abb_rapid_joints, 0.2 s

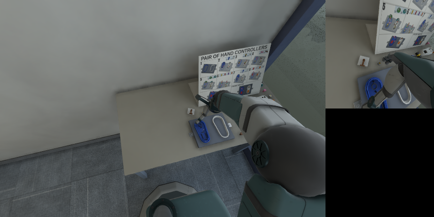R joints -69 42 96 27 32, 236 532 70, -40 -15 -90, 69 60 -40, 96, tips 16 -26 115, 21 120 115, 4 120 116. Torso joints 579. Base. Head 77 60. Camera -45 238 764, 11 48 -87, 98 -22 0
MoveAbsJ [-68.6,41.7,96.4,26.7,32.0], vmax, fine, tool0;
g_MoveTo 96.0;
Set_thumb [15.7,-26.4,114.7];
Set_index [21.1,120.1,115.3];
Set_middle [3.9,120.1,116.3];
Set_torso [579.0];
Set_base [0.0,0.0,0.0];
Set_head [77.3,60.2];

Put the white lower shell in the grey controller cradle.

MoveAbsJ [-69.0,41.6,97.8,21.8,24.5], vmax, fine, tool0;
Set_thumb [15.1,-26.6,114.7];
Set_middle [3.9,119.9,116.7];
